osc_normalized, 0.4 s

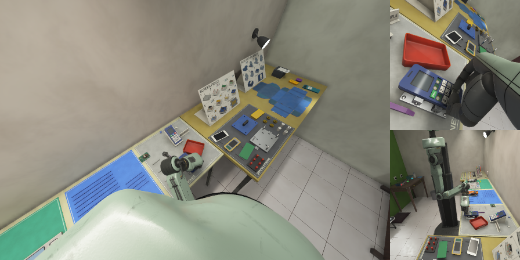R 326 264 47, 3 0 -100, 97 -22 3, 3, tips 23 40 128, 24 70 131, 8 54 76, -13 51 67. Base. Head 40 52. Camera 88 49 805, 47 40 -78, 64 -76 0

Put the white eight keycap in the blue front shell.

[0.003, 0.004, -0.025, 0.109, -0.016, 0.098, 1.00, 0.000, 0.000, 0.000, 0.000, 0.000, 0.000, 0.000, 0.000, 0.000, 0.000, 0.000, 0.000, 0.000, 0.000, 0.000, 0.000, 0.000]
